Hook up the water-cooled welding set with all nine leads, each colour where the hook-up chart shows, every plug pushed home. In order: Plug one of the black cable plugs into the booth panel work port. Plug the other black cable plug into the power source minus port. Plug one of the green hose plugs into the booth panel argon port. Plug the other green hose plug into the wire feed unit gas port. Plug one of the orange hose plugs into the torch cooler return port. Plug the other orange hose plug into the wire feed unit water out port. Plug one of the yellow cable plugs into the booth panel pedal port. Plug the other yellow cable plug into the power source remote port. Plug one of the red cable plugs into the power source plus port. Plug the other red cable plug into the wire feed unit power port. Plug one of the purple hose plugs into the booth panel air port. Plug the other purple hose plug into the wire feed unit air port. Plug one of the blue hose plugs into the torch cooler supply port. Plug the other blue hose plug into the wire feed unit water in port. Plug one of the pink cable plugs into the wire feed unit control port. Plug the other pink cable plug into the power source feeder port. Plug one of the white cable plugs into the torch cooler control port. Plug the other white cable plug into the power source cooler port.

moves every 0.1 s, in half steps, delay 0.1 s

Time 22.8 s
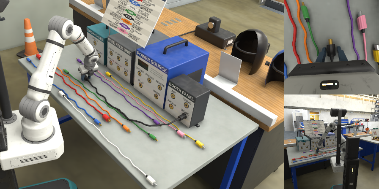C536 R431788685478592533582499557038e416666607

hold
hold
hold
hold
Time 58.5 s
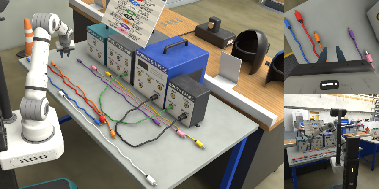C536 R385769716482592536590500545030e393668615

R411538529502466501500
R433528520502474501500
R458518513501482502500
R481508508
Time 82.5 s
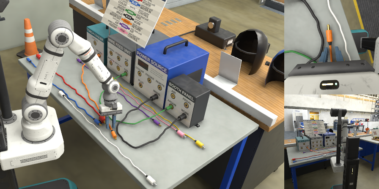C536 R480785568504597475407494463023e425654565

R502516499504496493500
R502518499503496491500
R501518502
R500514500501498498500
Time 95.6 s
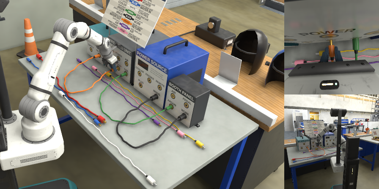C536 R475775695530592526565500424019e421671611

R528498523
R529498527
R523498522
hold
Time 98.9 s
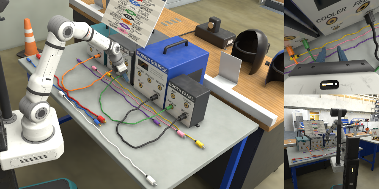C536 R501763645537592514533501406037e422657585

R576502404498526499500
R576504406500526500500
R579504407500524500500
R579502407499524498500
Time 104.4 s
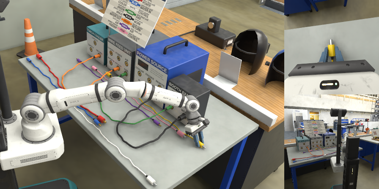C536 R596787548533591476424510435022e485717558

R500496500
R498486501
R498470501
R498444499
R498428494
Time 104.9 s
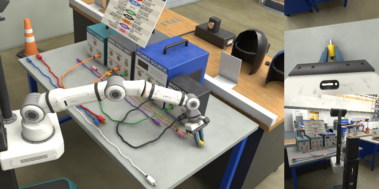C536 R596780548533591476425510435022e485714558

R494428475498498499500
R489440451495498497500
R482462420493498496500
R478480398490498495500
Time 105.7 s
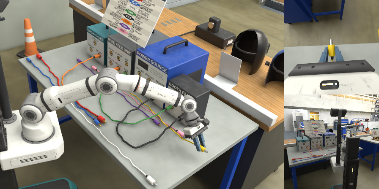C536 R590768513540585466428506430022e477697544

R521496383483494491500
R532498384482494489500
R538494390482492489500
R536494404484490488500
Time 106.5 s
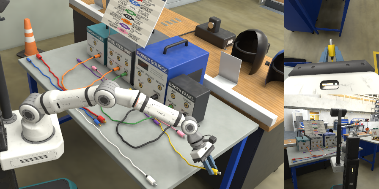C536 R597765490556575464447500415022e477701532

R468488593505460509500
R466488596505460509500
R466488596505460511500
R466488596505460511500
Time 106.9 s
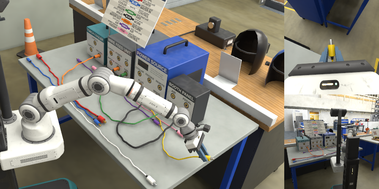C536 R591763507559578480469499405022e470689536

R464488596503460511500
R464488596503460510500
R464486595503460510500
R463486593501460510500
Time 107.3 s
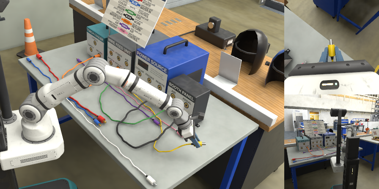C536 R583760529556583500500500400022e464681541

R461488593499460511500
R463488593499460511500
R463486593499460511500
R463486591499460511500
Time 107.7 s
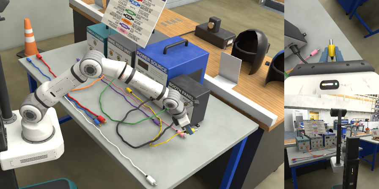C536 R576758548548587513528499404022e460676546

R461488591498460509500
R460488589497460509500
R462488589497460509500
R466488588496462507500
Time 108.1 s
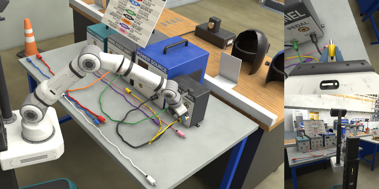C536 R569756564539590522551499414022e458673552

R478494578496468507500
R488502564497476505500
R503508543499486502500
R509508524
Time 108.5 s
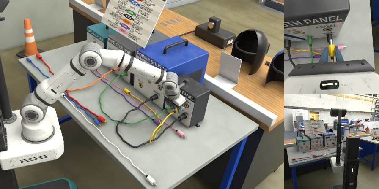C536 R566756578531591526565499424022e459674557

R507504510
R503502503500500500500
hold
hold
hold
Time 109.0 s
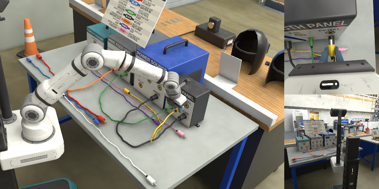C536 R567756579531591526565499424022e460675557

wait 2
R509498508
R519498515502500499500
R522500518
R517500516
R515498514
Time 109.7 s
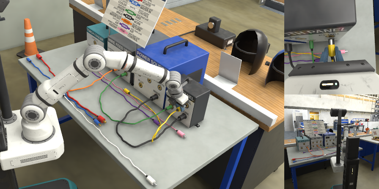C536 R571756582531591527566500424022e463678559

R515498514
hold
R506500505
hold
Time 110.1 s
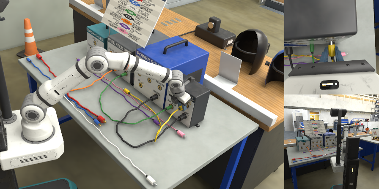C536 R572756583531591527566500424022e464680559

hold
R514500512
R525498522
R528500523
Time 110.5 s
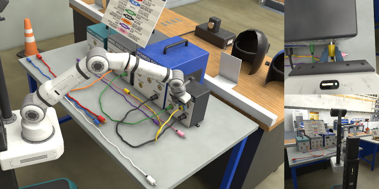C536 R574756585530592526566500425021e466682560

R525500522
R522500516
R519500515
R511500507
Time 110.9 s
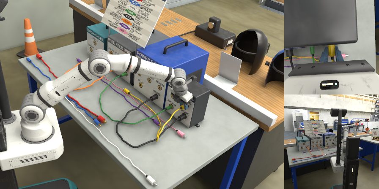C536 R575756585529592526565500424022e468684561

R502500499
R499500498
hold
hold
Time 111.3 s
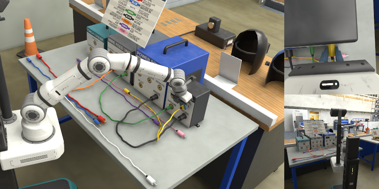C536 R575756585531591527565500424021e466682560

hold
hold
R499498498
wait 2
R499498496500500500511
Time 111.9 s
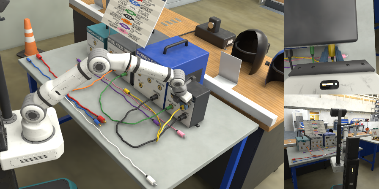C536 R575756585531591527566500424021e466682560

hold
hold
R499498498
hold
hold
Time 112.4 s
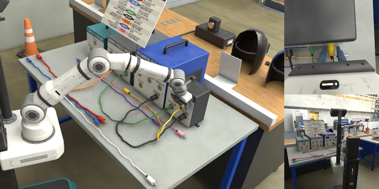C536 R575756585531591527566500424032e466682560

R498492499
R494480495
R487462491
R478444488500496500500
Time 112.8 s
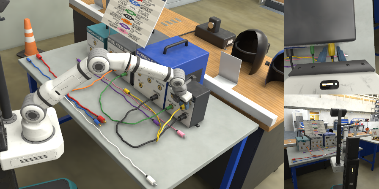C536 R574754584531591527566500424032e464680560

R461442495500490500500
R442460507500482500500
R423486523500472500500
R412506535500464500500
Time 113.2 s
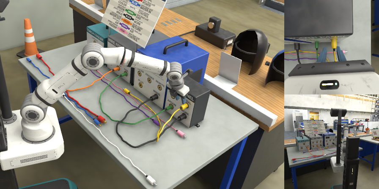C536 R563744585528591530574499433032e456671559

R406518541500460500500
R408522547500458500500
R410522554501458502500
R417522563501458502500
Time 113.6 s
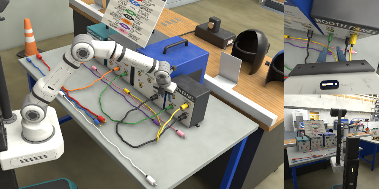C536 R544748595519591537590499456032e446664561

R420524568498458501500
R424524573500458500500
R424524575500460500500
R426522574501460502500
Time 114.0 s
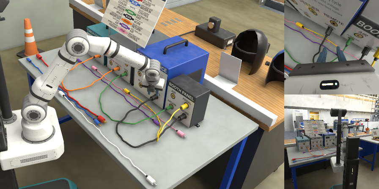C536 R530753607509591540598499481032e441662565

R426522574500458500500
R428522574500458500500
R431524575500458500500
R436522580501460502500
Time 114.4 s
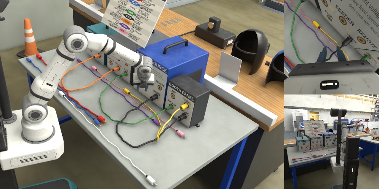C536 R516758623498591540600498510032e439661572

R444524586499460502500
R454522589500460500500
R458520590500458500500
R461520587500460500500
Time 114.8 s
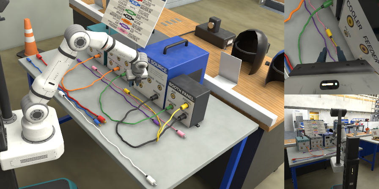C536 R505762640486592537593499538032e441665581

R468518574500468500500
R478512551502478499500
R487504527502488499500
R493502512500494500500
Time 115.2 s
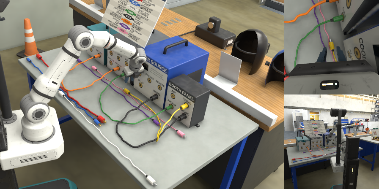C536 R499766654479592534583498556032e442669588

hold
hold
hold
R492502509502498499468
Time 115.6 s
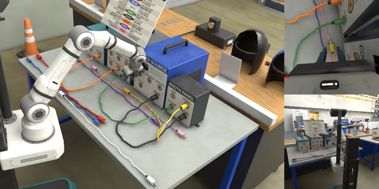C536 R498766655478592533582499557032e442669589

R484508522503496497500
R473514535505494494500
R465516544505492494500
R461518549505492494500
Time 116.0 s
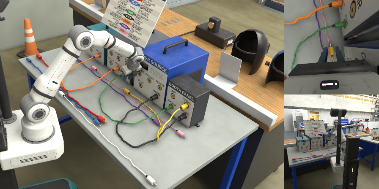C536 R494768661480592535580495560012e441669591

R463522549507492494500
R468528539505494494500
R477538528503494497500
R488548516
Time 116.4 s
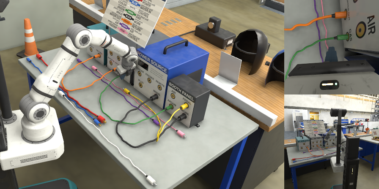C536 R487774669481591536576490564000e439671596

R496556507
R500552500
R499546498
R502532499
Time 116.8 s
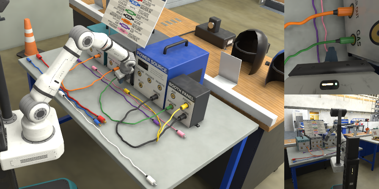C536 R487784670481591537576490564000e442675599

R500520500
R500508500
hold
hold
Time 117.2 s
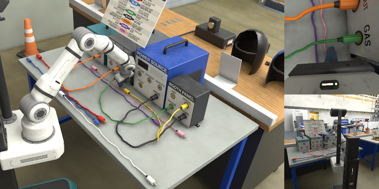C536 R487787670481591537576490564000e443676600

hold
hold
hold
R501498502
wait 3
R500500500500500500540
R500500500500500500540
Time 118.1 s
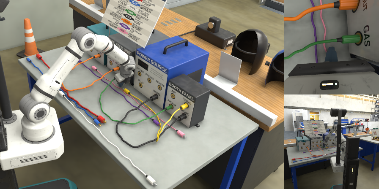C536 R487787670481591537576490564000e443676600

R500500500500500500540
R500500500500500500538
hold
hold
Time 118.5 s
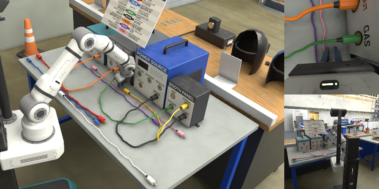C536 R487787670481591537576490564030e443676600

hold
R498502499
hold
R498502499
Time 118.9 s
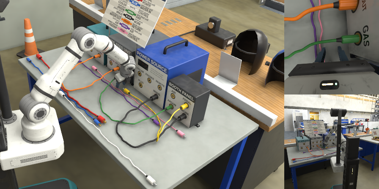C536 R487787670481591537576490564041e443676600

R498502499
R497502497
R500502494
R507502488
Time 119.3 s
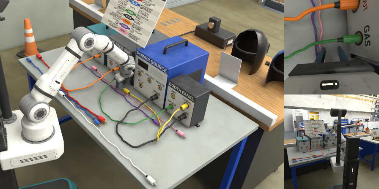C536 R487787670481591537576490564041e443676600

R516502478
R524502470
R529500466
R531500464
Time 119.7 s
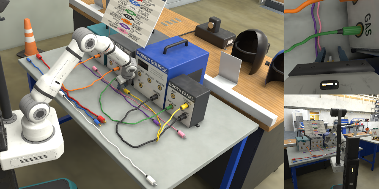C536 R491787664481591537576490564041e445676597

R531500464
R531500464
R528500467
R522500475
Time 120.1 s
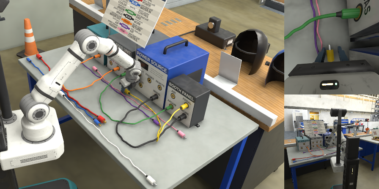C536 R497787657481591537576490564041e448676594

R512500484
R506500492
hold
hold
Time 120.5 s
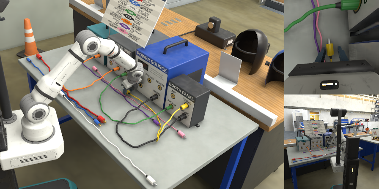C536 R499788655481591537576490564041e449676593

hold
R500498500499500498460
hold
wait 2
R500500500
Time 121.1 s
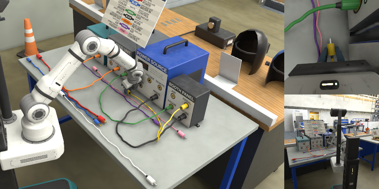C536 R499787655482591536576490564022e449676593

hold
R500494500
R500480500
R498458501
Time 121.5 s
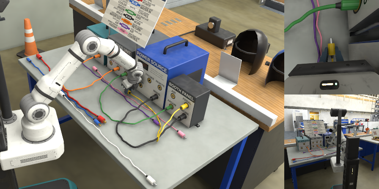C536 R499786655482591536576490564022e448676592

R498434499
R498426492501504502500
R499432484501512502500
R498450473501522502500
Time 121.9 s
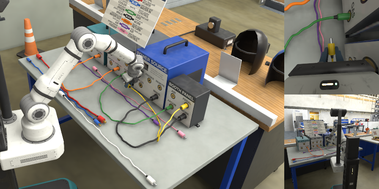C536 R499771653483591538579490560022e443670588

R497468463498530501500
R499480454499536502500
R500486452499538502500
R502488451499540502500
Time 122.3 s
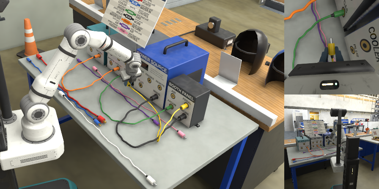C536 R498767644492591540592491538022e437663581

R505488453499540502500
R514488458499540502500
R527486465499540502500
R537486470499540502500
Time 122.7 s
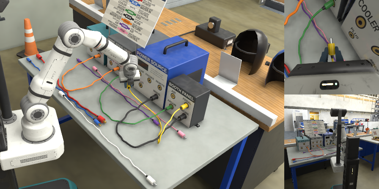C536 R502765636501591541599494511022e433659576

R542484473501540502500
R547484475500540500500
R547484475501540502500
R547484475501540502500
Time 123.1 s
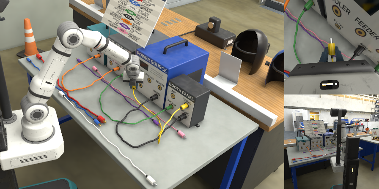C536 R511762631511591540598495483021e433659574

R548484473501540502500
R546484473501540502500
R544484472501540502500
R540484467501540502500
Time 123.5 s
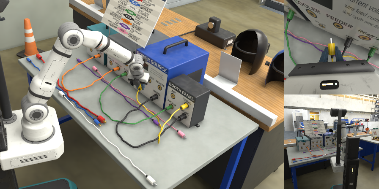C536 R520759626519591537591497459021e434659572

R535484462501540502500
R532484459501538502500
R531484457500538500500
R531488464500536500500
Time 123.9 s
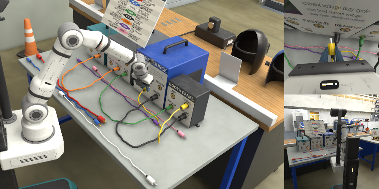C536 R527755617529591530574499433021e434658570

R531496478501528502500
R529504493501518502500
R524508503500510500500
R514506506
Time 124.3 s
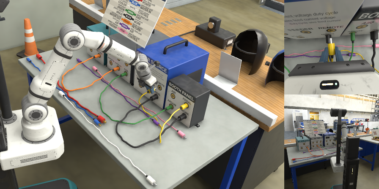C536 R533756616531591527566500425021e436660570

hold
hold
hold
hold
hold
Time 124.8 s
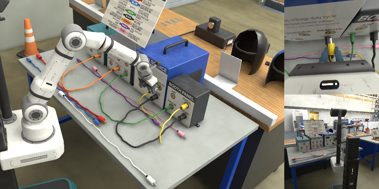C536 R533756616532591527566500425021e437660571

hold
R508500506501498502500
R514500512501496502500
R517500514
R514500512
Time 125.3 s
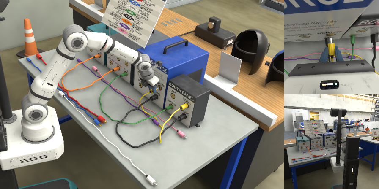C536 R536756618530591528567500426021e439662572

R514498512
R517498514
R511498509
hold
